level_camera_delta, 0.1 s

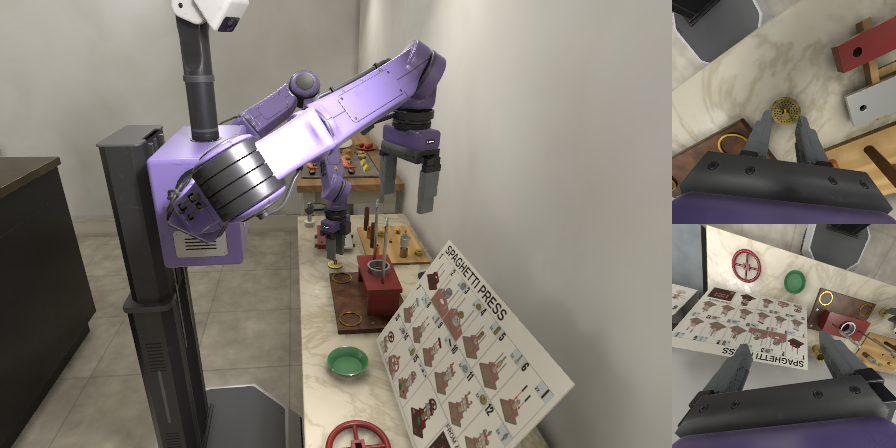R 126 261 699, 0 100 0, -51 0 86, 94. L 7 626 1159, 0 100 0, 56 0 83, 35. Base. Camera 673, 1 41 91, 100 -1 0

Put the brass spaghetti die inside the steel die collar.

R500500500 L499510502
